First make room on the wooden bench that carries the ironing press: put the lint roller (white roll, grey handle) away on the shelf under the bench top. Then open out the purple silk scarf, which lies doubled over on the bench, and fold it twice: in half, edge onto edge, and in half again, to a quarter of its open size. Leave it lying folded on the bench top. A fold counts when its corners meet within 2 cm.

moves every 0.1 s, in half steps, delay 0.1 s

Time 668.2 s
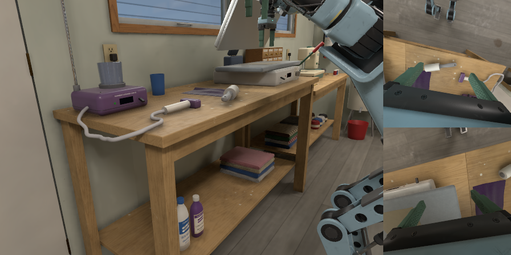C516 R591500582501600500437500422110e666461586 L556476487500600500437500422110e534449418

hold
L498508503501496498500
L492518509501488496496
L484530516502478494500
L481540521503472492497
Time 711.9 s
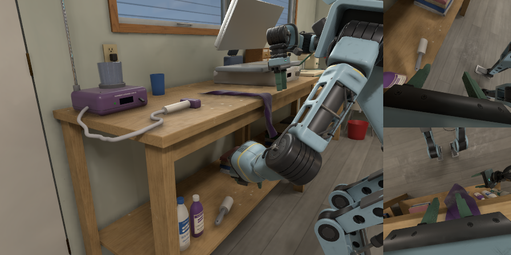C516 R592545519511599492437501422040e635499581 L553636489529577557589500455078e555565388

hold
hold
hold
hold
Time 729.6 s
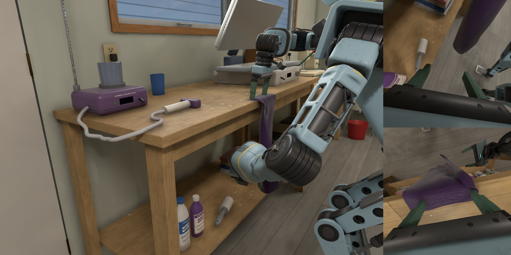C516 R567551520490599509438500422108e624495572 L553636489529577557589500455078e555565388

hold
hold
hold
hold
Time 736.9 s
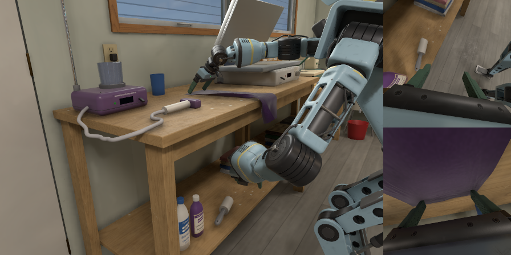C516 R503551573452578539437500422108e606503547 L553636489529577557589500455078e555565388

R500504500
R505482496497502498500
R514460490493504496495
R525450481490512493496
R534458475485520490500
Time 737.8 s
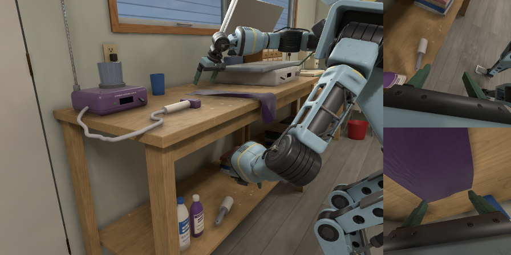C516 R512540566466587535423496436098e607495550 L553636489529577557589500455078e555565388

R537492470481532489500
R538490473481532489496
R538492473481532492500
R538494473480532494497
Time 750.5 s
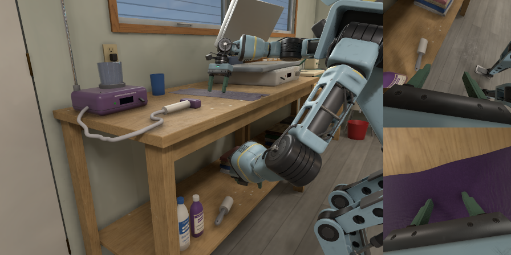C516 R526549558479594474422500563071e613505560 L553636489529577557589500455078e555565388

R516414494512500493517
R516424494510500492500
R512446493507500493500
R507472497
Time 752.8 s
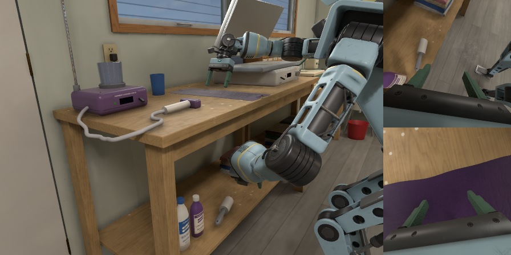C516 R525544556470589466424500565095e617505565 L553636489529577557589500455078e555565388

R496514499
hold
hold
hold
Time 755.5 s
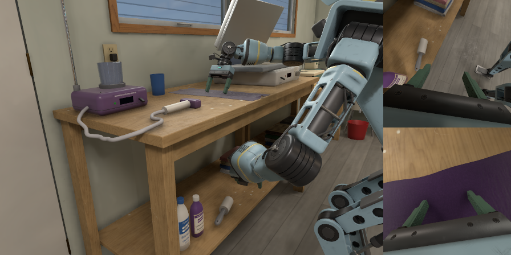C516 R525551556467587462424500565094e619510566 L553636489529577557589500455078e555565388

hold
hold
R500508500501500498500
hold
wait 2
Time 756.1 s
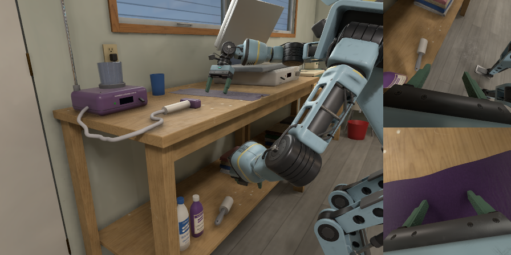C516 R525551556468587462424501565095e618510566 L553636489529577557589500455078e555565388

R500510500
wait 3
R500510500498500499500
hold
R500508500
hold
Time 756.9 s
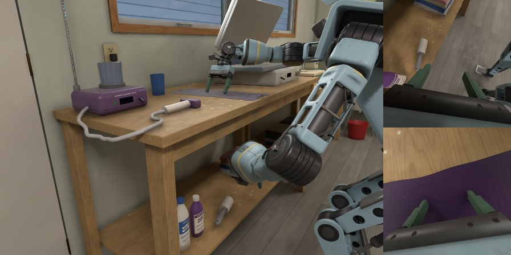C516 R525551556468586461424501565095e618510566 L553636489529577557589500455078e555565388

R500510500
hold
hold
R500510500501500498495
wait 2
R500508500
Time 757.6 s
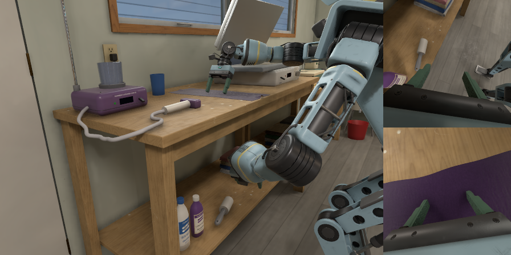C516 R525551556468587462424501565090e618510566 L553636489529577557589500455078e555565388

R500508500499500497496
hold
R500510500
hold
R500510500500500500497
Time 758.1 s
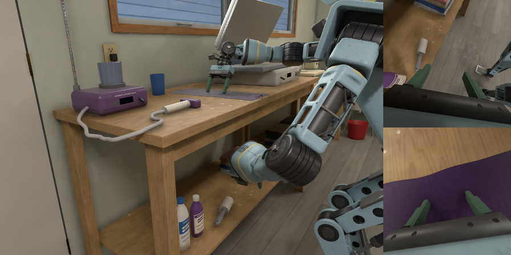C516 R525551556468587462424501565086e618510566 L553636489529577557589500455078e555565388

hold
R500510500499500497500
hold
R501508498501500498495
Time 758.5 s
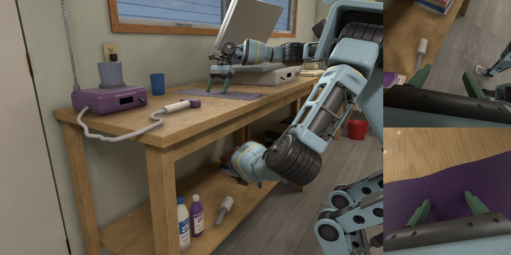C516 R525551556468586461424501565083e618510566 L553636489529577557589500455078e555565388

hold
R500510500
hold
R500508500498500499497
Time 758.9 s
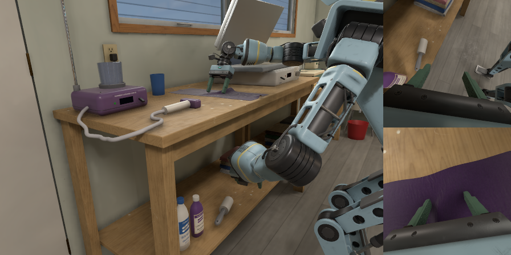C516 R525551556468587462424501565078e618510566 L553636489529577557589500455078e555565388

hold
hold
R503510499
R503510499501500498496
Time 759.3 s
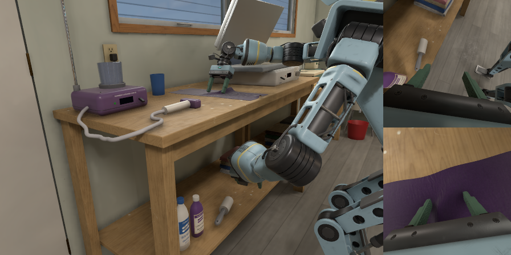C516 R525551556468586461424501565075e618510566 L553636489529577557589500455078e555565388

hold
R500510500
hold
R500510500499500497496
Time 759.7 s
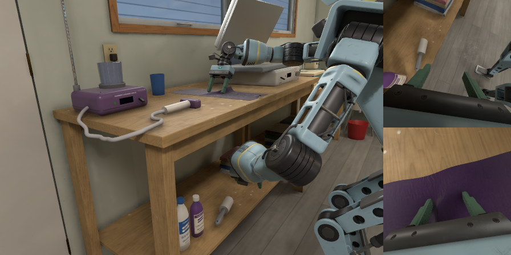C516 R525551556468587462424501565071e618510566 L553636489529577557589500455078e555565388

hold
hold
R500508500
R500508500500500500496
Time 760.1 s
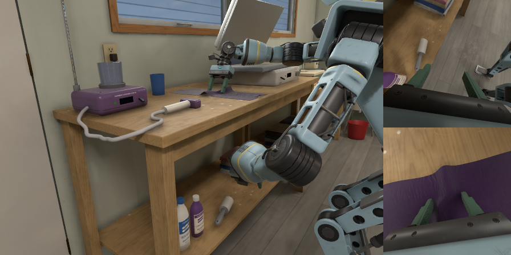C516 R525551556468587462424501565068e618510566 L553636489529577557589500455078e555565388

R500510500
hold
R502510501499500497500
R502508501499500497496
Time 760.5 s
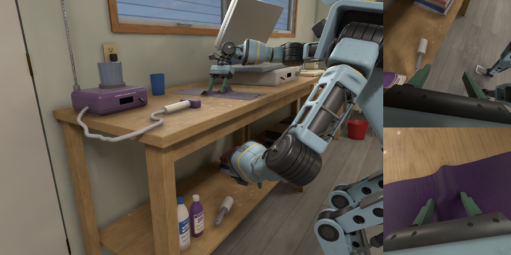C516 R525551556467586461424501565064e618511566 L553636489529577557589500455078e555565388

hold
R500510500
hold
R500510500501500498496
R500508500
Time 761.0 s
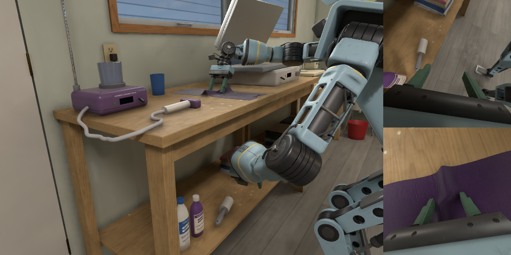C516 R525551556468586461424501565057e618510566 L553636489529577557589500455078e555565388

hold
hold
R500510500500500500495
hold
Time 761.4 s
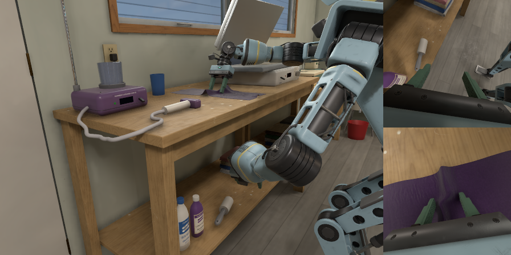C516 R525551556468587461424501565053e618510566 L553636489529577557589500455078e555565388

hold
hold
R501508503501498498496
hold
R500510500
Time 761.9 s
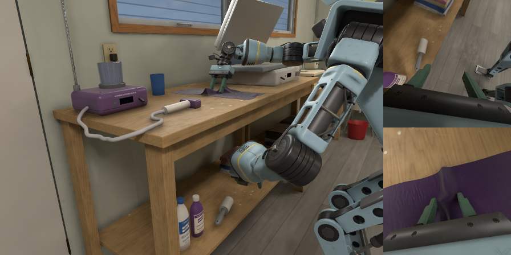C516 R525551556468586461424501565049e618510566 L553636489529577557589500455078e555565388

hold
R502510501501500498496
hold
hold
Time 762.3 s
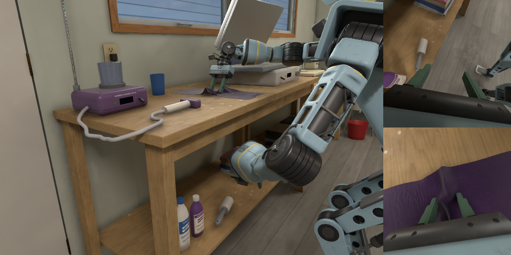C516 R525551556468587461424501565046e618510566 L553636489529577557589500455078e555565388

hold
R499508502500500500495
hold
hold
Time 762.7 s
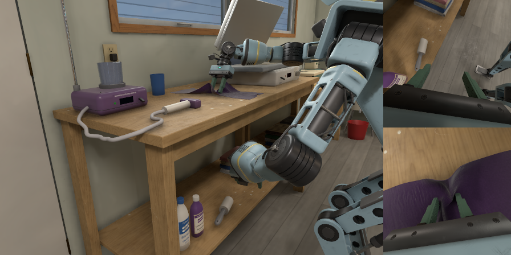C516 R525551556468586461424501565041e618510566 L553636489529577557589500455078e555565388

R502510501
R502510501501500498497
hold
hold
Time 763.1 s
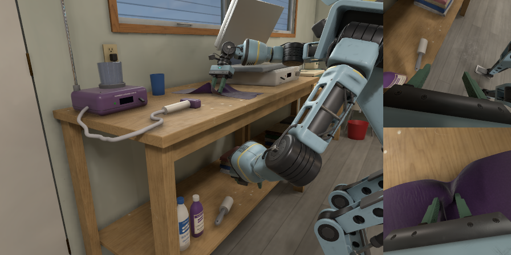C516 R525551556468586461424501565038e618510566 L553636489529577557589500455078e555565388

hold
R500510500501500498496
hold
hold
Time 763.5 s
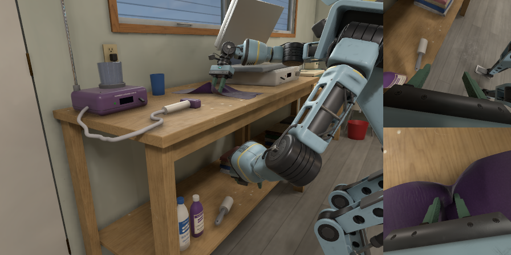C516 R525551556468587462424501565034e618510566 L553636489529577557589500455078e555565388

hold
R500508500
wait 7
R500508500498500499509
R500510500
R500510500500500500515
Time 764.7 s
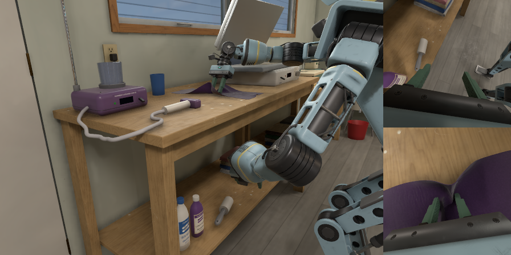C516 R525551556468586461424501565042e618510566 L553636489529577557589500455078e555565388

hold
R501510503501500498508
hold
hold
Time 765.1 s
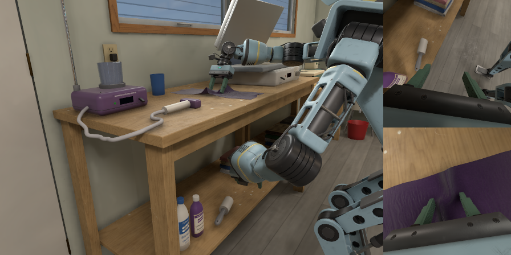C516 R525551556468586461424501565059e618510566 L553636489529577557589500455078e555565388

hold
R500508500501500498509
hold
R500510500
hold
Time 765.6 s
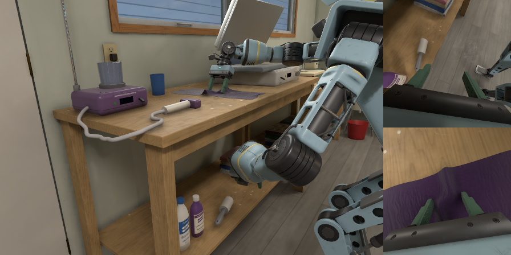C516 R525551556468587462424501565068e618510566 L553636489529577557589500455078e555565388

R500510500500500500508
hold
hold
R502508501501500498500
R502510501501500498509
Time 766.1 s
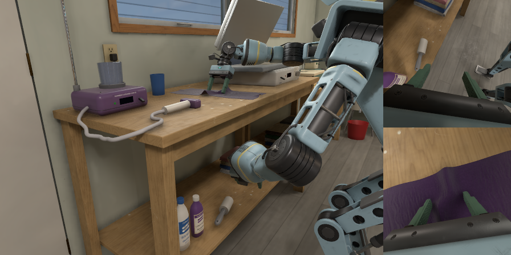C516 R525551556468586461424501565075e618510566 L553636489529577557589500455078e555565388

hold
hold
hold
R500508500501500498508
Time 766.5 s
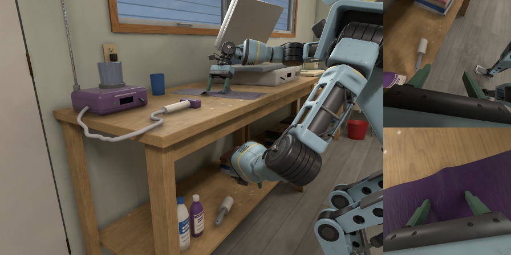C516 R525551556468586461424501565084e618510566 L553636489529577557589500455078e555565388

hold
hold
R500510500
R500510500500500500509
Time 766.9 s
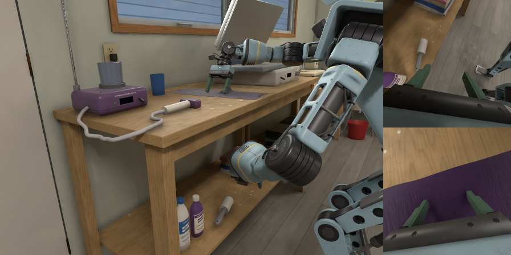C516 R525551556468587462424501565091e618510566 L553636489529577557589500455078e555565388

hold
hold
R502508501
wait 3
R500510500
hold
hold
R502508501501500498503
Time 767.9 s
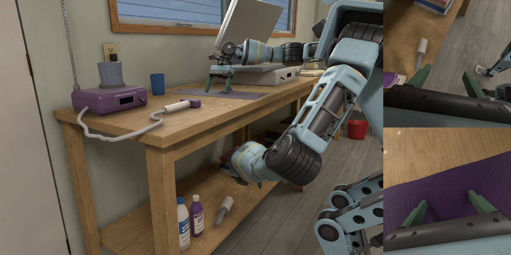C516 R525551556468586461424501565100e618510566 L553636489529577557589500455078e555565388

R502508504
R504508508
R505508511
R505510511501500498504
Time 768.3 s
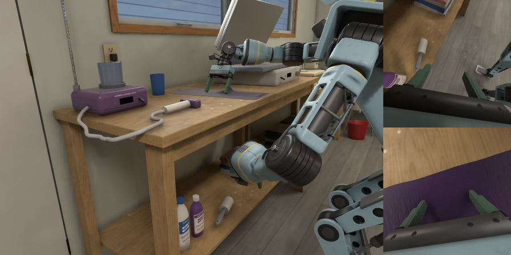C516 R525551557468586461424501565102e619511567 L553636489529577557589500455078e555565388

R503510509
R503510509501500498503
R505510511
R505510511
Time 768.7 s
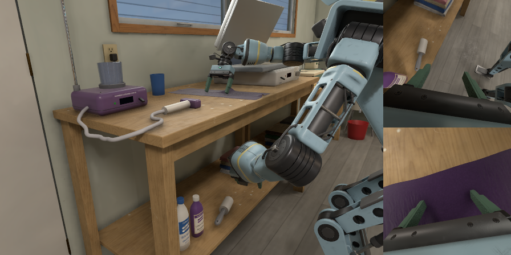C516 R526551558468586461424501565107e619510567 L553636489529577557589500455078e555565388

hold
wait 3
R503510507
R504510508
R506510509
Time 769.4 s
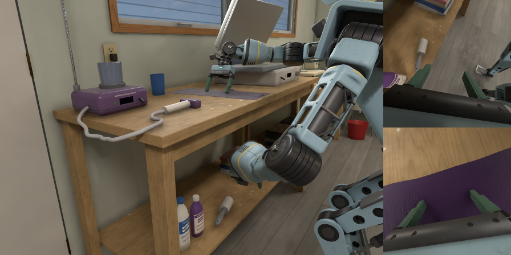C516 R526551559468586461424501565107e620511567 L553636489529577557589500455078e555565388

R506510506499500497500
hold
R501510506499502497494
R498510506
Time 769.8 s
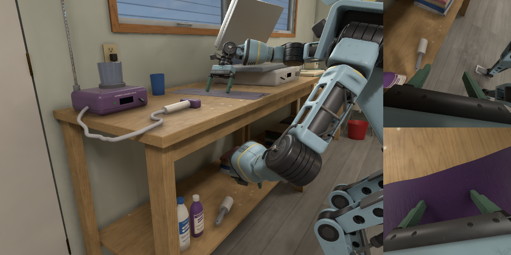C516 R527551560468586461424501565107e620511568 L553636489529577557589500455078e555565388

R498510506499500497496
R497510505
R497510505501500496495
R497510505
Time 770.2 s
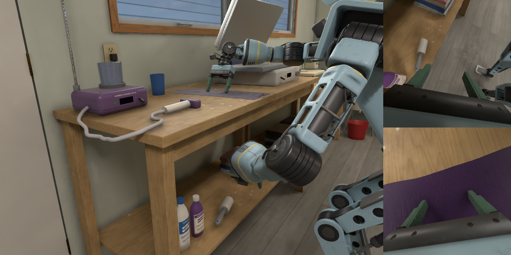C516 R526551561468586461424501565094e618510566 L553636489529577557589500455078e555565388

hold
hold
hold
R499508502
R499508502500502500503
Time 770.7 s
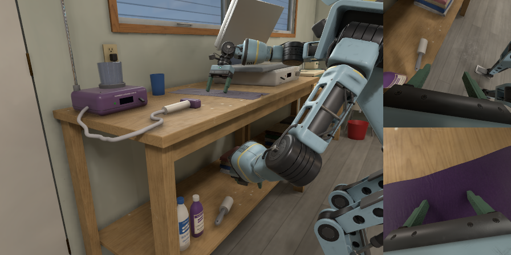C516 R526551561468587461424501565093e618509566 L553636489529577557589500455078e555565388

R500510500
hold
R502510501501500498497
hold
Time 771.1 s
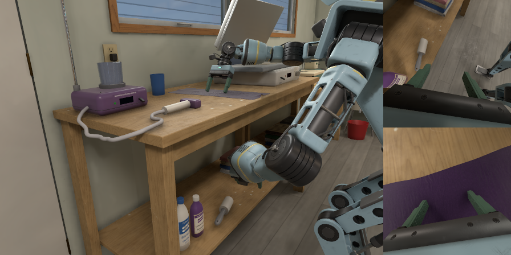C516 R526551561468586461424501565096e619510566 L553636489529577557589500455078e555565388

hold
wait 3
R502500501501500498503
R499492502
R493490507
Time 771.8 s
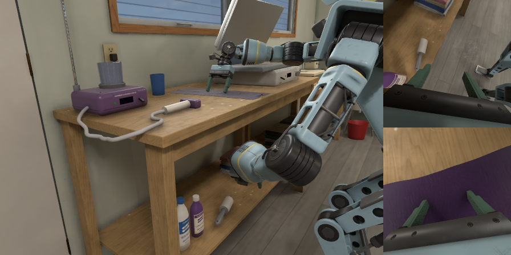C516 R526551561468587462424501565096e618509566 L553636489529577557589500455078e555565388

R489494509
R493502507
R499510502
R500512500
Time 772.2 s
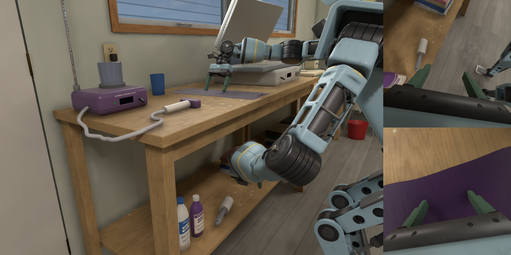C516 R524550562468587462424501565096e616508564 L553636489529577557589500455078e555565388

R500510500
R500506500500500500497
hold
hold
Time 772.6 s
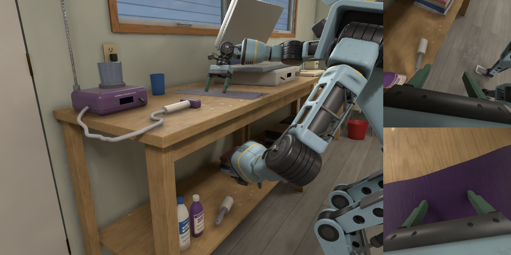C516 R524551562468587462424501565093e616508564 L553636489529577557589500455078e555565388

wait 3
R500508500500500500503
hold
hold
R499510502501500498494
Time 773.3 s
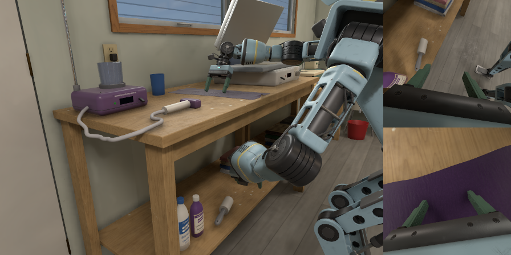C516 R524551562468586461424501565096e616509564 L553636489529577557589500455078e555565388

hold
R500508500
hold
R500508500500500500495
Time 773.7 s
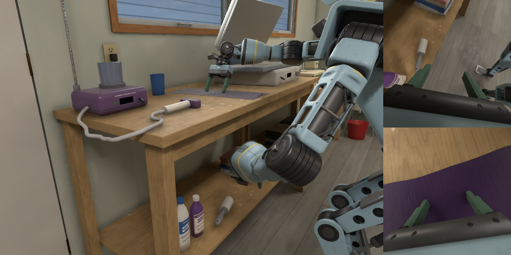C516 R524551562468587462424501565090e616508564 L553636489529577557589500455078e555565388

hold
hold
R499510502
R499510502501500498496
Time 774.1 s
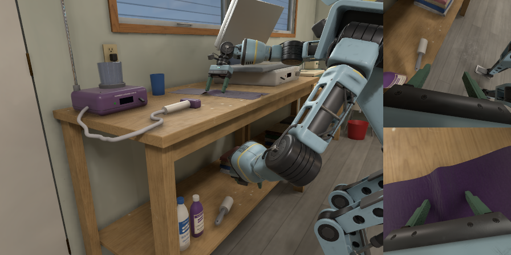C516 R524551562468586461424501565085e616509564 L553636489529577557589500455078e555565388

hold
R500508500
hold
R500510500500500500496
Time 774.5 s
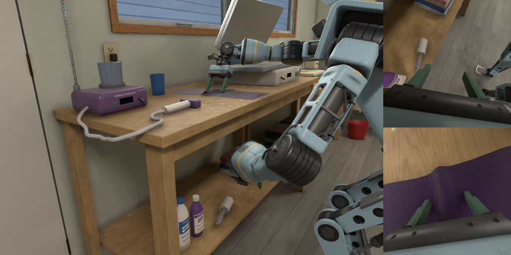C516 R524551562468587462424501565081e616508563 L553636489529577557589500455078e555565388

hold
hold
hold
R500508500501500498495
hold
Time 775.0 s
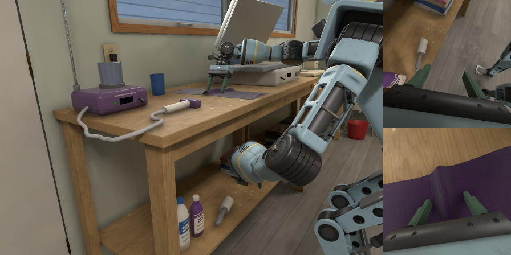C516 R524551562468586461424501565073e616508564 L553636489529577557589500455078e555565388

hold
hold
R499508502500500500496
hold
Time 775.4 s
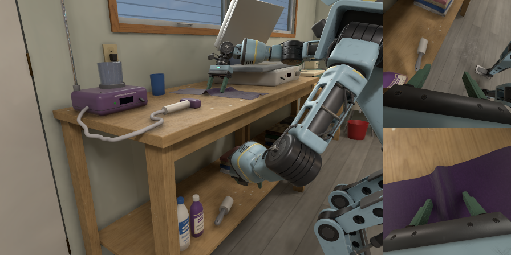C516 R524551562468587461424501565069e616508563 L553636489529577557589500455078e555565388

R500510500
hold
hold
R500508500
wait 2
R500508500501500498495
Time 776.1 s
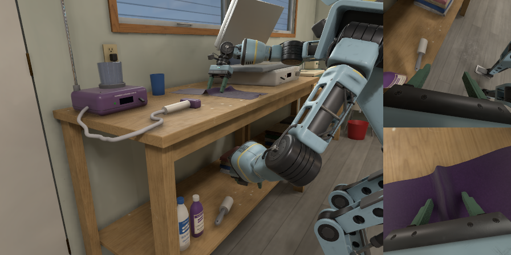C516 R524551562468586461424501565069e616508564 L553636489529577557589500455078e555565388

hold
hold
hold
R499510502500500500496
hold
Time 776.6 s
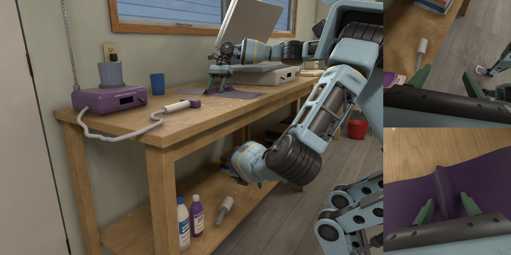C516 R524551562468587462424501565064e616508563 L553636489529577557589500455078e555565388

hold
R500508500
R500508500501502498496
hold
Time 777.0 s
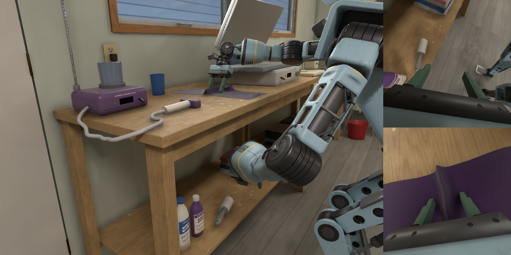C516 R524551562468587461424501565057e616508564 L553636489529577557589500455078e555565388

hold
hold
R500510500500500500495
hold
hold
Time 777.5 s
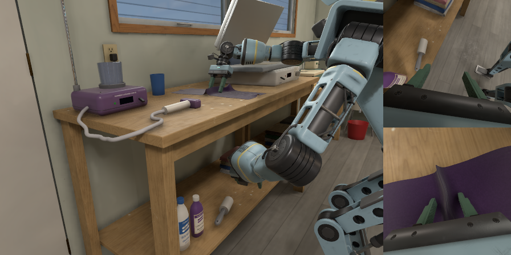C516 R524551562468587462424501565052e616509564 L553636489529577557589500455078e555565388

R499508502
R499508502501500498496
hold
hold
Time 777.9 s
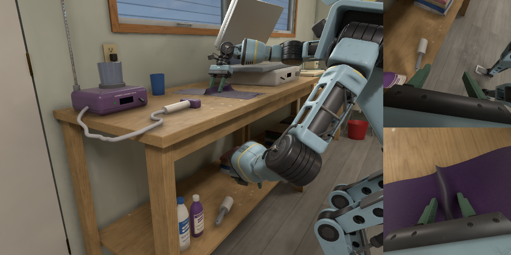C516 R524551562468587462424501565048e616508563 L553636489529577557589500455078e555565388

hold
R500510500500500500495
hold
hold
